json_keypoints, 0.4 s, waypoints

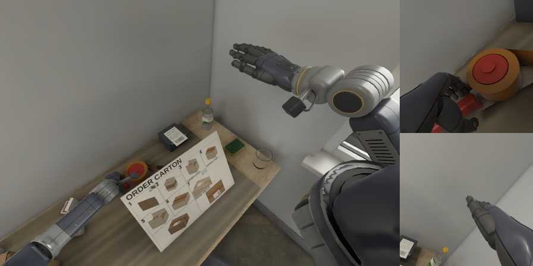R 443 -289 542, 55 14 -82, 79 21 57, 28, tips 55 104 74, 26 141 101, 4 153 102, -17 145 98, -40 123 85. L 544 192 41, 1 -5 -100, -98 -21 0, 52, tips 15 -13 124, 21 -80 125, 5 -80 125, -12 -81 122, -27 -83 109. Base. Head -20 50. Camera 105 -27 830, 60 -22 -77, -34 -94 0
{"right": {"points": [377.2, -306.5, 640.6, 424.3, -294.3, 528.3, 462.2, -284.0, 555.6], "thumb": [55.0, 104.0, 74.2], "index": [26.1, 140.7, 100.6], "middle": [4.1, 153.0, 102.0], "ring": [-17.5, 144.9, 97.6], "little": [-39.7, 122.6, 85.3]}, "left": {"points": [542.8, 198.4, 161.0, 508.7, 184.4, 41.2, 579.4, 199.7, 41.1], "thumb": [14.8, -12.7, 123.9], "index": [20.7, -79.8, 125.4], "middle": [4.6, -80.4, 125.3], "ring": [-12.4, -80.6, 121.6], "little": [-27.2, -82.8, 109.4]}, "base": [0.0, 0.0, 0.000], "head": [-0.350, 0.872]}

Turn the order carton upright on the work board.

{"right": {"points": [377.2, -306.5, 640.6, 424.4, -294.2, 528.4, 462.1, -284.1, 555.5], "index": [27.1, 143.7, 96.5], "middle": [3.7, 152.5, 102.8], "ring": [-17.4, 145.0, 97.5], "little": [-39.7, 122.3, 85.5]}, "left": {"points": [543.2, 198.8, 195.9, 509.1, 184.8, 76.1, 579.7, 200.0, 76.0], "thumb": [14.9, -12.2, 124.0], "index": [20.6, -80.3, 125.4], "middle": [4.6, -80.8, 125.3], "ring": [-12.8, -80.5, 121.0], "little": [-27.2, -82.4, 109.2]}, "head": [-0.352, 0.872]}
